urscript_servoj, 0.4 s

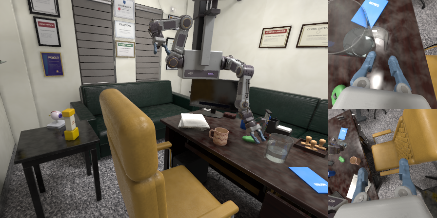R joints 169 -19 -85 128 -84 -40 148, 271 -331 594, 60 19 -78, 34 -94 3, 72. L joints 87 -5 5 76 28 27 12, 488 257 116, 62 31 -72, 19 -95 -24, 28. Torso joints 629. Base. Camera 1245 -461 578, -94 15 -32, 14 99 4
servoj([2.9583, -0.3398, -1.4805, 2.2355, -1.4603, -0.6967, 2.5837]) # right
rq_move(0) # right
servoj([1.5222, -0.0816, 0.0851, 1.3254, 0.4852, 0.4688, 0.2156]) # left
rq_move(155) # left
set_torso([0.629])
set_base([0.000, 0.000, 0.0000])

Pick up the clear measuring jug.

servoj([1.3137, -0.0618, 0.0280, 0.8517, 0.3848, 0.2318, 0.0854]) # left
